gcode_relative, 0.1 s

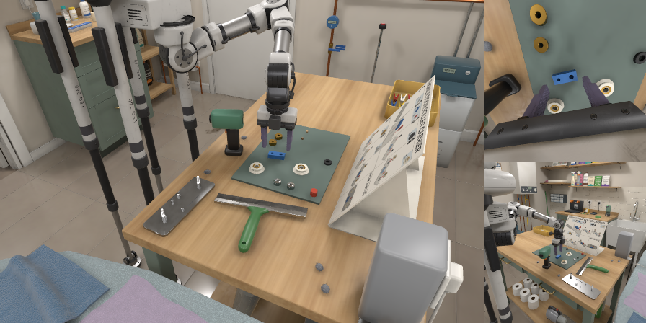R 617 -44 59, 1 0 -100, 98 21 1, 65. Base. Camera 964 -861 628, -41 70 -58, 88 48 -3

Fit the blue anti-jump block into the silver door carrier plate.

G91 G1 X0.3 Y0.8 Z-2.2
